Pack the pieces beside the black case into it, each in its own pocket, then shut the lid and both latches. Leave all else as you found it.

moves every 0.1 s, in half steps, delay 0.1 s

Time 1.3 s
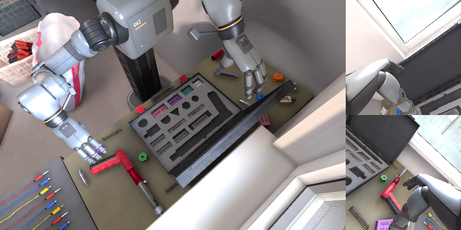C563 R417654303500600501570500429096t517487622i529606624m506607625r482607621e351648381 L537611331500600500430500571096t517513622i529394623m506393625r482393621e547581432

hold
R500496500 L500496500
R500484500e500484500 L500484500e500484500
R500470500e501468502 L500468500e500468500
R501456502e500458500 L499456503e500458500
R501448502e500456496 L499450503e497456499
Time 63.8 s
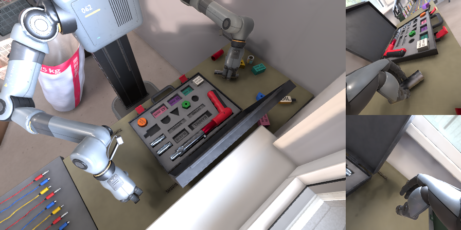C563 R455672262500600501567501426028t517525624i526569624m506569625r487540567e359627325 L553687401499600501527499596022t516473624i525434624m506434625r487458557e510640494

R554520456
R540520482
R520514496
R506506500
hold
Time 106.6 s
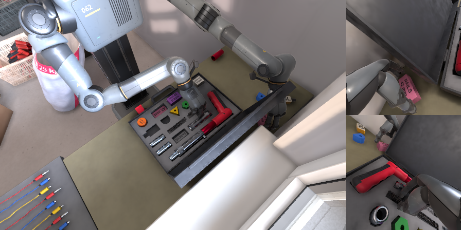C563 R514682351500600501560501420010t517533624i525559625m506560624r486543556e412647345 L583683338499600501493499600082t517502624i528404625m506404625r487460567e526629428

L500508500t500496500i500503500m500505500
Lt500496500i500503500m500505500
R500502500 L500502500t500496500i500503500m500505500
Lt500501500i500503500m500499500
L500502500i500503500m500499500
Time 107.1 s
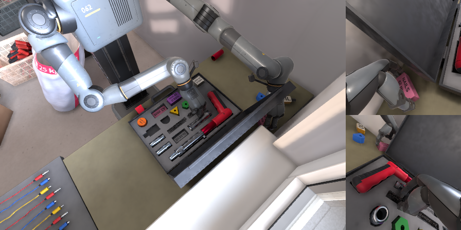C563 R514682351500600501560501420010t517533624i525560625m506560624r486543556e412647345 L583685338499600501493499600073t517499624i528408625m506409625r487460567e526629427

Li500503500
Li500504500
Lt500496500i500501500m500502500
Lt500490501i500502500m500505500r500500498
Lt501485500i500505500m500507499r500500497
Li500506500r500500497
Lt501486500i499508500m500508499r500500497
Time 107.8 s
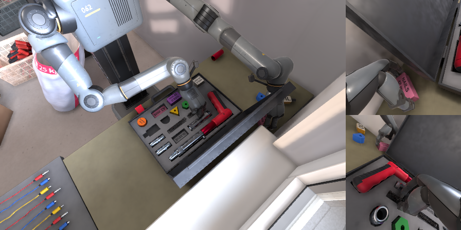C563 R514682351500600501560501420010t517533624i525560625m506560624r486543556e412647345 L583685338499600501493499600070t517497624i527410625m506410624r487460564e526629427

Lt501486500r500500497
Lr500500497
Lr500500497
hold
Lr500499498
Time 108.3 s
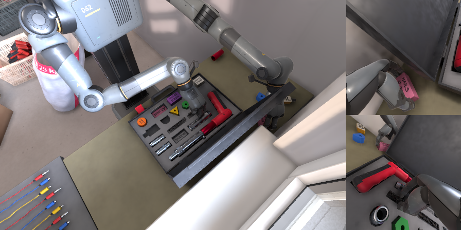C563 R514682351500600501560501420010t517533624i525560625m506560624r486543556e412647345 L583685338499600501493499600070t517497624i527411625m506411624r487460559e526629427

hold
hold
Lr500499498
hold
hold
hold
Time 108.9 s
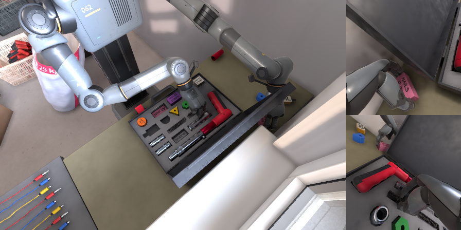C563 R514682351500600501560501420010t517533624i525560625m506560624r486543556e412647345 L583685338499600501493499600070t517497624i527411625m506411624r487458557e526629427

hold
hold
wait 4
Rt501515495
hold
hold
